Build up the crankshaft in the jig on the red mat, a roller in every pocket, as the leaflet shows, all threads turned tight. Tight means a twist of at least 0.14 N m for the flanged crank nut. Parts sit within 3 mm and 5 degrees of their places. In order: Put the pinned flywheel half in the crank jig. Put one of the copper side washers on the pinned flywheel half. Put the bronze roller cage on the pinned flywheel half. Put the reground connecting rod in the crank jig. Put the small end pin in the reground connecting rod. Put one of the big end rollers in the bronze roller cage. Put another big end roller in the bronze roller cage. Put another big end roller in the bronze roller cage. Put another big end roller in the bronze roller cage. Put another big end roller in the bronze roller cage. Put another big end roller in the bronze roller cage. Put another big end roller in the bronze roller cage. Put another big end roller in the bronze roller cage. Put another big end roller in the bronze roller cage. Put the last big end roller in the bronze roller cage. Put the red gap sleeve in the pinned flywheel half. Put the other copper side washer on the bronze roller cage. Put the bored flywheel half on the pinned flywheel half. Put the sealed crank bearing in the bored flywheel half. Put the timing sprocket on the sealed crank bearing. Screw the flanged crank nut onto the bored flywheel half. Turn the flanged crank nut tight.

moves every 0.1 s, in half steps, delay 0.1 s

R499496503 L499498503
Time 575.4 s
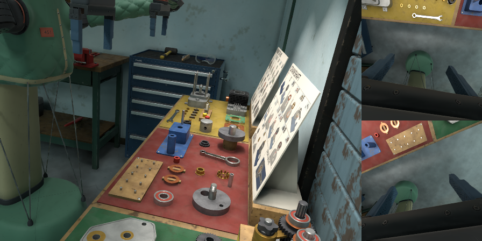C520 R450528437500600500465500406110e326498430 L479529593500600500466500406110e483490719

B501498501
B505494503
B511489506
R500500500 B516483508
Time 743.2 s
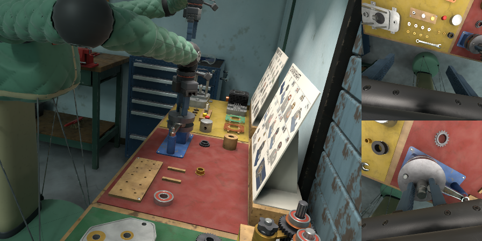C520 R511589519500600500548500412031e448506411 L515530594500600500481500402110e478497712

R495424487500502500500e490468498
R494436466500506500535e475472482
R492462434500510500500
R488490403500516500500
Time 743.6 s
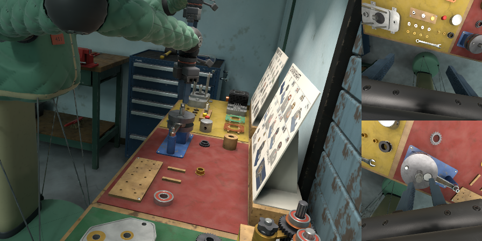C520 R510576514500600500545500411043e442500406 L515530594500600500481500402110e478497712

R486514387500520500500
R485530381500522500500e432528446
R484538383500524500500e432526450
R485540381500526500500e431528453
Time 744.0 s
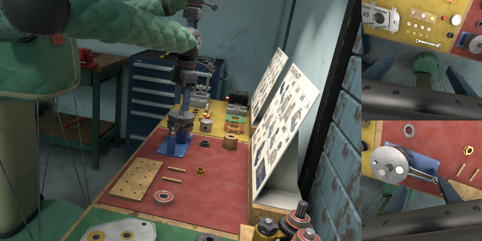C520 R508580491500600500532500405066e426504393 L515529593500600500481500402110e478497712

R485540385498524501500
R485540385498526501500
R486540382500526500500
R486538382500526500500e438526469
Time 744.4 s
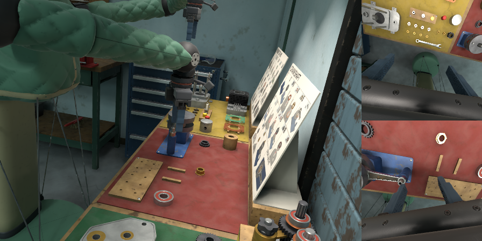C520 R506588467500600500514500401066e410511384 L515530593500600500481500402110e478497712

R484540383500526500500e442522474
R486540382497526499500e445522477
R486538387497524499500e451524481
R487536395500522500500e462518487
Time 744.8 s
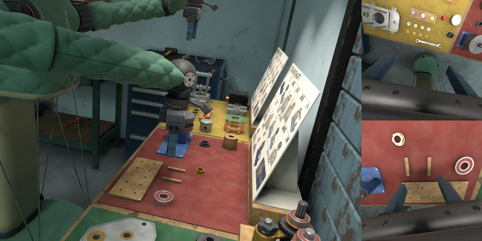C520 R503597442500600500495500400066e395515378 L515529593500600500481500402110e478497712

R489536405500518500500
R491532421500514500500
R491530437498512501500
R492526456497508499500
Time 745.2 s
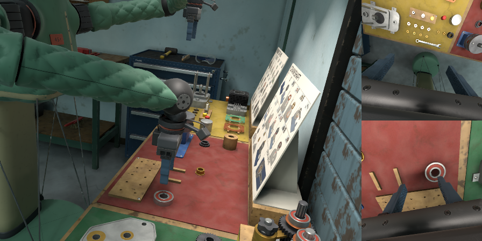C520 R502605423500600501483501401066e388518375 L515529593500600500481500402110e478497712

R495522472497506499500
R497514486
hold
R499498503
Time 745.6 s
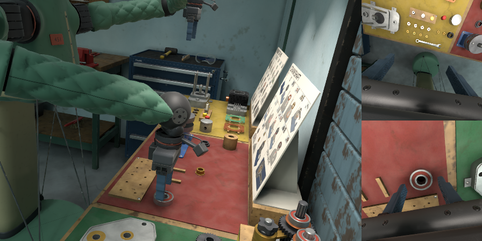C520 R501610417500600500479500402066e386520375 L515529593500600500481500402110e478497712

hold
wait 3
R500496504
hold
R500496504
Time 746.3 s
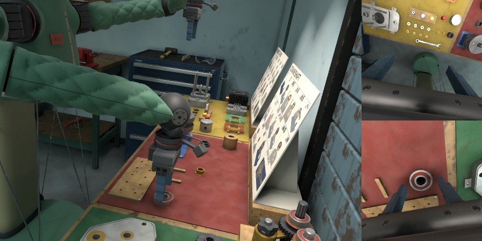C520 R501610418500600500479499402066e387520375 L515529593500600500481500402110e478497712

hold
hold
R499506503502500499500
R499518503
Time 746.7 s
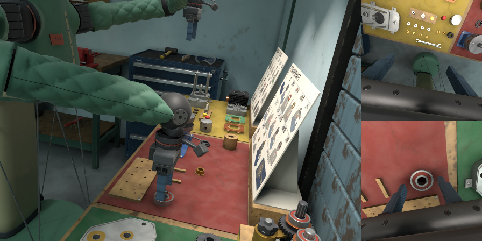C520 R501610418500600500479500402066e387520375 L515529593500600500481500402110e478497712

R499522503
R499516503
hold
R497502503500500500481
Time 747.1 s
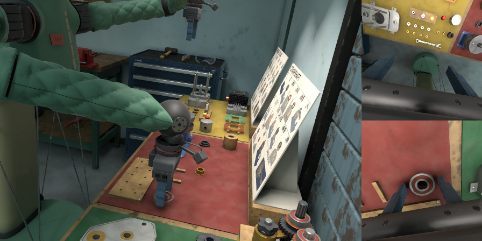C520 R501615418500600500479500402066e388521375 L515529593500600500481500402110e478497712

hold
hold
R498496501
R499492503
R499478513500500500494e522490506
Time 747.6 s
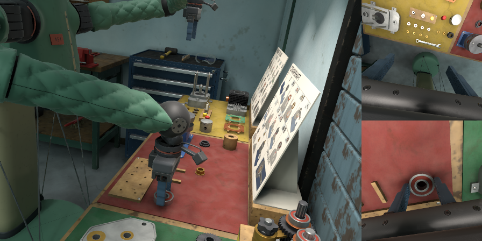C520 R501615418500600501479501402052e388521375 L515529593500600500481500402110e478497712

R501460530
R505446560
R508444588
R510442608e562480520
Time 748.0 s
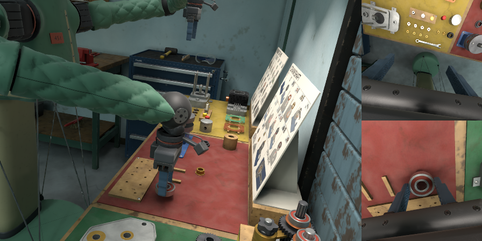C520 R502608426500600501479501402052e391518376 L515529593500600500481500402110e478497712

R512448612e565478521
R510450613e574480528
R511448617e574480528
R509452615e578480533
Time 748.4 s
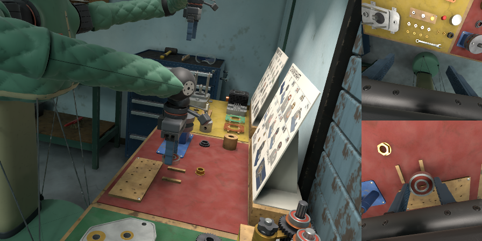C520 R504597449500600500479500402052e403513381 L515529593500600500481500402110e478497712

R509448617e582478537
R509450617e584480541
R511450617e586478547
R510452615e589474554
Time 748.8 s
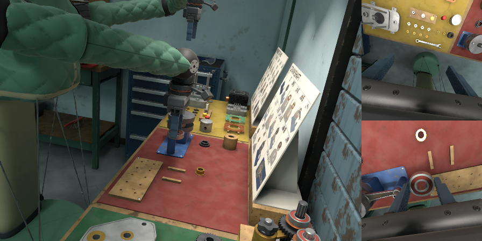C520 R507588473500600500479500402052e418508388 L515529593500600500481500402110e478497712

R510452615e586472556
R511450617
R509454611
R509460605
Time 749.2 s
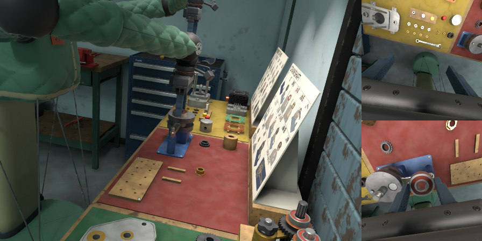C520 R509579497500600500479500402052e434502400 L515530593500600500481500402110e478497712

R508470592e570484560
R506486573
R503498559
R501510539
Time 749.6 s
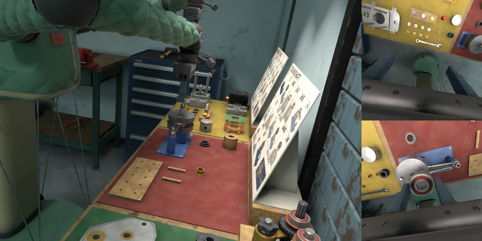C520 R511574515500600500479500402052e445499410 L515530594500600500481500402110e478497712

R499514518
R498512505
hold
hold
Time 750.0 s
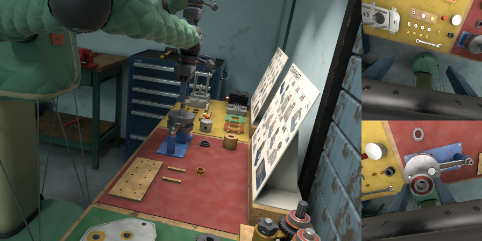C520 R511577519500600500479500402052e448500412 L515530594500600500481500402110e478497712

hold
hold
R497496497
R496498495
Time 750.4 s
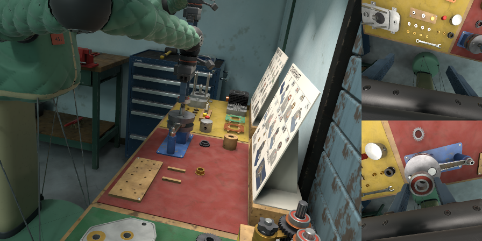C520 R511577519500600500480500402052e448500412 L515530594500600500481500402110e478497712

hold
hold
R497496497
hold
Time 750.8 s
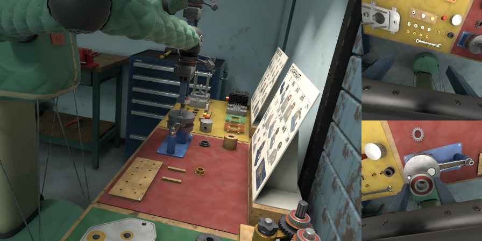C520 R511577519500600500479500402052e447500411 L515530594500600500481500402110e478497712

hold
R497500499498500501500
R497504499496500502500
R497506499
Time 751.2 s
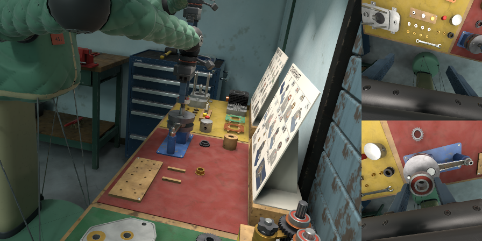C520 R511578519499600500479499402052e448500412 L515529594500600500481500402110e478497712

R499506498
R498508496
R497508497
R497508499
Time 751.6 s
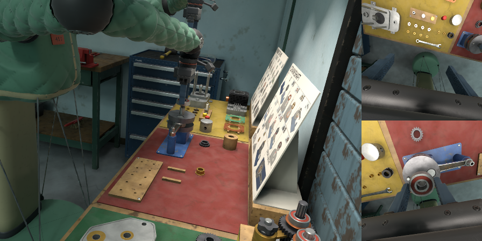C520 R511580519499600499479499402052e448501412 L515530594500600500481500402110e478497712

R497508499
R497508499
R497506499
R497506499
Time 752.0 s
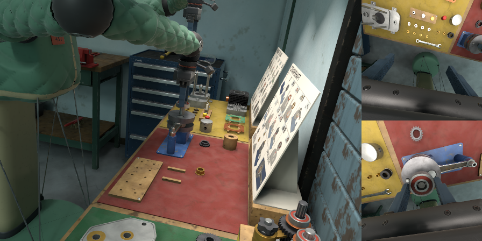C520 R511582519499600499479499402052e449503412 L515530594500600500481500402110e478497712

R497508499e506504504
R497508499
R497506499
R497506499
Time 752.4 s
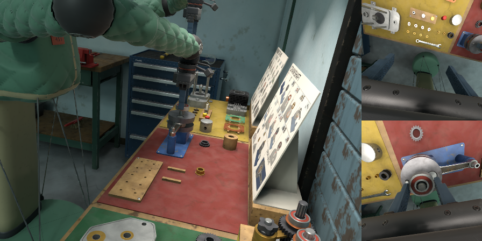C520 R511584519499600499479499402052e449503412 L515530594500600500481500402110e478497712

R497508497
R497508497
R497508499
R497508499
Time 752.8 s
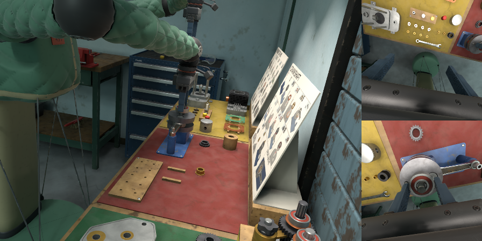C520 R511587519499600499479499402052e449504412 L515530594500600500481500402110e478497712

R497508499
R497508499
R497506499
R497502499
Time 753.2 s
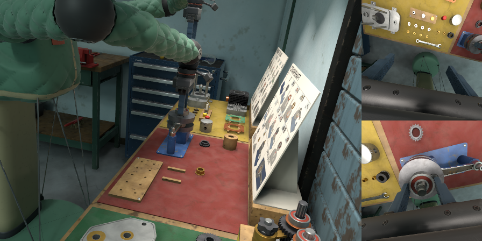C520 R511589519499600499479499402052e450505413 L515530594500600500481500402110e478497712

hold
hold
R497498499500500500510
hold
hold
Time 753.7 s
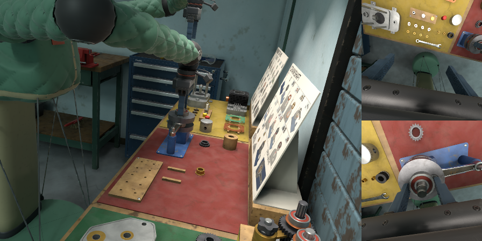C520 R511589519499600499479499402057e450506413 L515530594500600500481500402110e478497712

hold
R499488498
R501468497500502500500
R516458491500506500484
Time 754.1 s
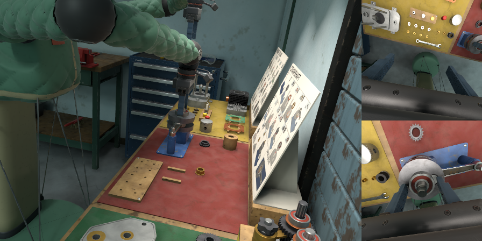C520 R511587519499600499479499402062e449504413 L515530594500600500481500402110e478497712

R537468485500510500500
R561488479502516499500e518504518
R576512475501524497500
R577534472501528497500
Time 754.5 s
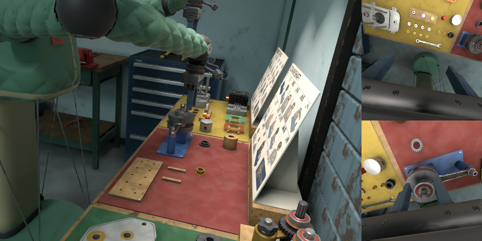C520 R523584515499600499468499405046e451504414 L515529594500600500481500402110e478497712

R564556476499528498500
R544568482499524498500
R526572489501522497500e523546519
R515570494501518497500e520542518
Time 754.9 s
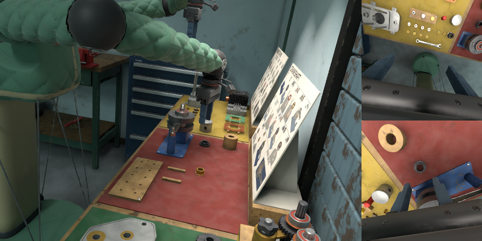C520 R533596512499600499453499412046e454509417 L515530594500600500481500402110e478497712

R507562497499512498500e517540515
R501548497e514532514
R499536498
R499520498502500499500
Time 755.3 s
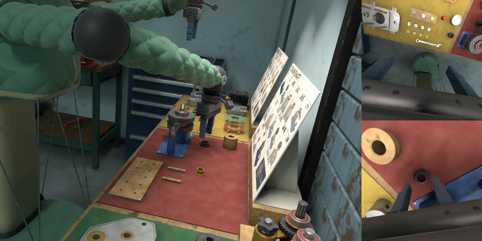C520 R535609511500600499447499415046e457516419 L515530594500600500481500402110e478497712

hold
hold
hold
hold
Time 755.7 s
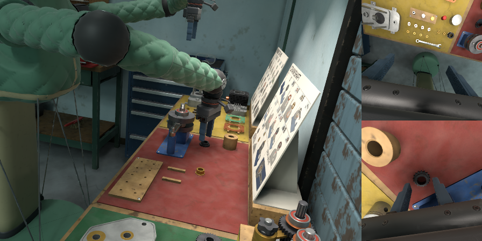C520 R535610511500600500447500415046e456517419 L515529594500600500481500402110e478497712

R499508498
R498518496
R498520496
R497516499
R497510499
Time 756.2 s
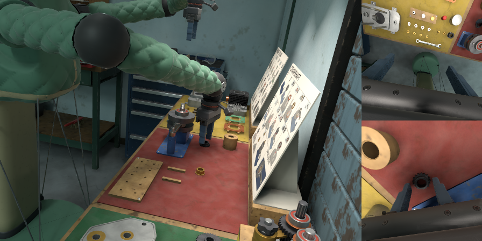C520 R535614511500600500447500415046e457519419 L515530594500600500481500402110e478497712

hold
R497498499
R496498500500500500478
hold
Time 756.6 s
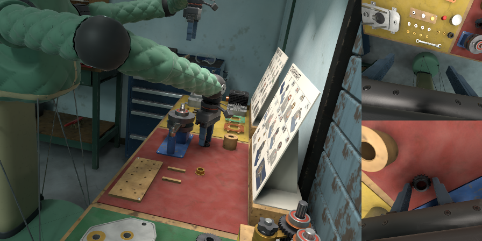C520 R535615511500600500447500415046e457520419 L515529594500600500481500402110e478497712

hold
hold
R499492498
R497470499
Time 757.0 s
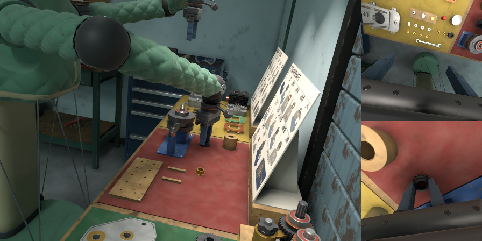C520 R535615511500600500447500415027e457520419 L515530594500600500481500402110e478497712

R496442500
R492414501500496500500e498460501
R488392503500492500500
R480382504500488500500
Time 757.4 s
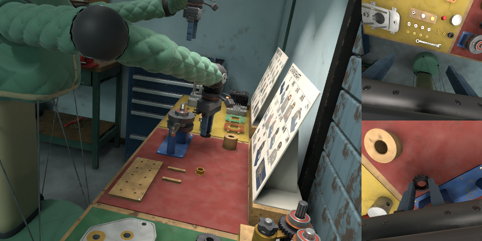C520 R534599511500600500449500414027e455511417 L515529594500600500481500402110e478497712

R469388508500486500500
R455404512500484500500
R444418517500484500500e486464493
R432438519501486502500e486470493
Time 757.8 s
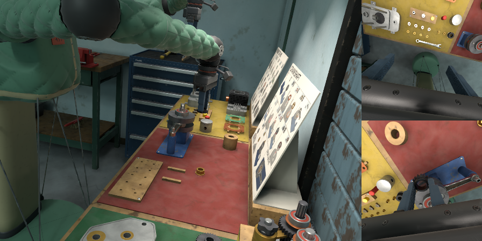C520 R526579514501600500459500409027e450502414 L515530594500600500481500402110e478497712

R427454522499488503500
R430478520498490501500
R446498516500492500500
R467514509
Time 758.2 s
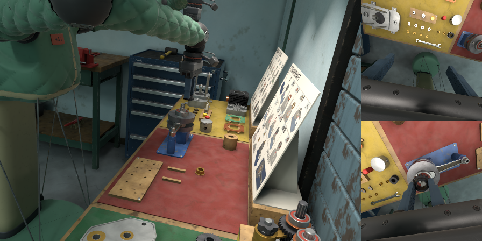C520 R513574518500600499466499406027e447498412 L515529594500600500481500402110e478497712

R484518502
R494514500
R496504500500498500500
hold
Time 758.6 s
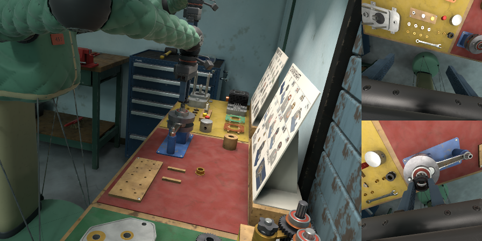C520 R511577519500600500467499406027e447500412 L515530594500600500481500402110e478497712

hold
hold
R497500499
R497504499503500501500
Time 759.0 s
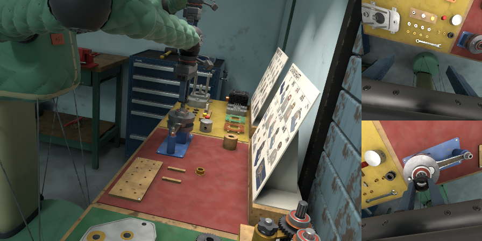C520 R511577519500600499467499406027e447500412 L515529594500600500481500402110e478497712

R497508499
R497508499
R497506499
R497506499
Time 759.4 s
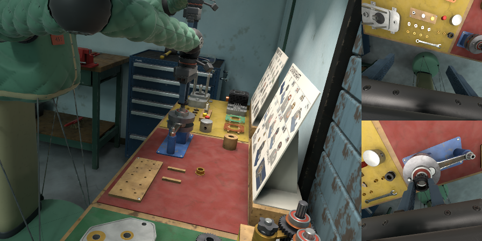C520 R511579519499600501467500406027e448501411 L515530594500600500481500402110e478497712

R497508499
R497508499
R497508497
R497508497e506504504
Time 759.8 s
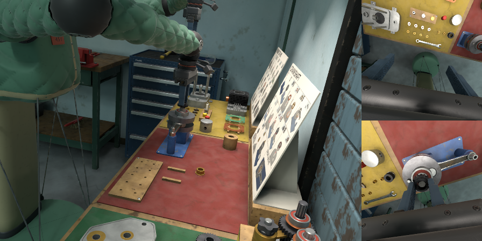C520 R511581519499600501467500406027e448503411 L515530594500600500481500402110e478497712

R497508497
R497506499
R497506499
R497506499
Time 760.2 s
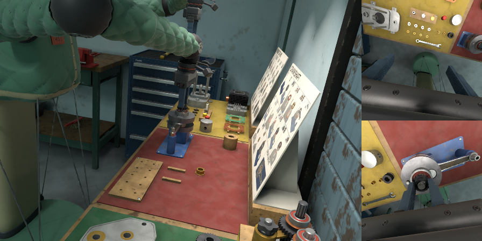C520 R511584519499600500467500406027e448503412 L515530594500600500481500402110e478497712

R497508499
R497508499
hold
hold
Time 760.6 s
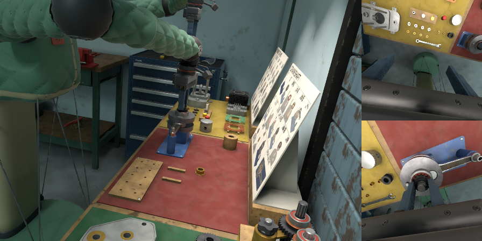C520 R511586519499600501467500406027e448504412 L515530594500600500481500402110e478497712

hold
R497498499500500500512
hold
hold
hold
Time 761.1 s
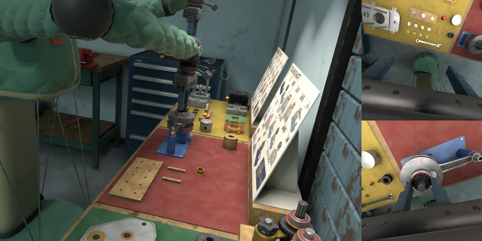C520 R511586519499600500467500406039e448504412 L515529594500600500481500402110e478497712

R497484497
R498460494
R502446484500502500500
R506448467
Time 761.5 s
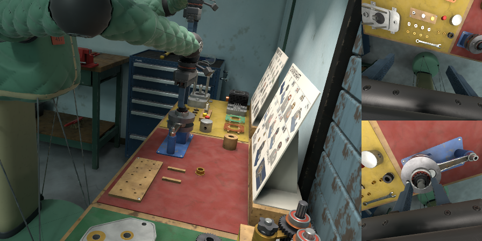C520 R511579518499600500467500406039e447501411 L515530594500600500481500402110e478497712

R513470443500504500500
R518500419502506499500e465510467
R522528402500508500500
R524548395499508498500
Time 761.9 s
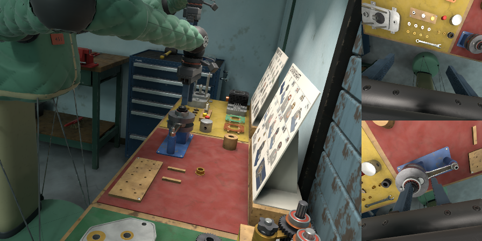C520 R515578502499600501463500407039e439502403 L515530594500600500481500402110e478497712

R525558397499510498500
R525562397499510498500e471538473
R525562397500510500500e476534478
R523562399500510500500
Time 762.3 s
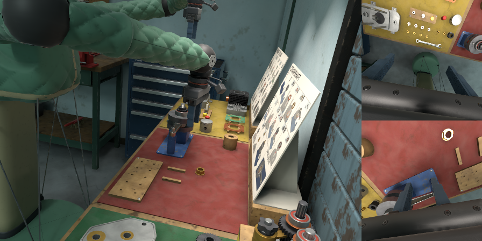C520 R520590484500600501458500409039e433507398 L515529593500600500481500402110e478497712

R522558407497508499500
R519554414497508499500
R517546432499506498500
R513542447499504498500
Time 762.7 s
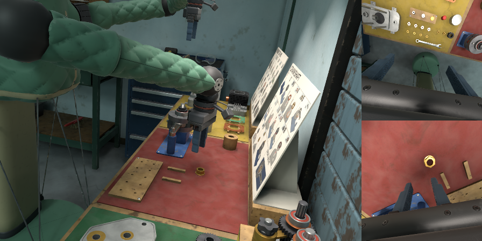C520 R525602465499600500452500412039e427514393 L515529593500600500481500402110e478497712

R508534462
R505526476499502498500e511514506
R502516488
hold
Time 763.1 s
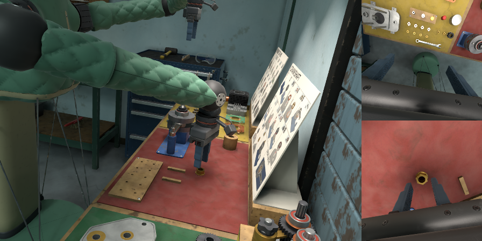C520 R528610457500600500450500413039e425518391 L515529593500600500481500402110e478497712

hold
hold
R498498501
hold
R499498503
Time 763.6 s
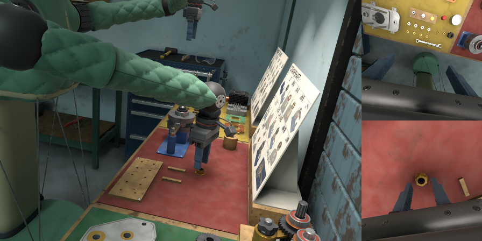C520 R528610457500600500450500413039e425518391 L515529593500600500481500402110e478497712

hold
hold
hold
R498510501501500502500
R498522501
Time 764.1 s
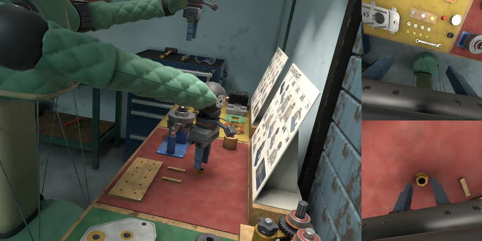C520 R528611458500600500450500413039e425518392 L515529593500600500481500402110e478497712

R498526501
R498518501500502500500
R498510501
R498502501498500501478
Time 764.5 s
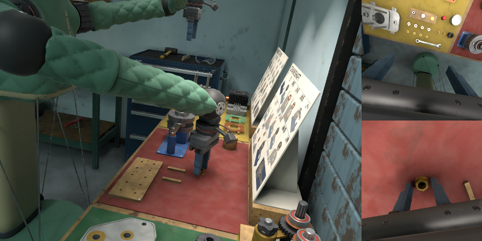C520 R528615458499600501450500414039e426520392 L515530593500600500481500402110e478497712

R498498501
hold
hold
hold
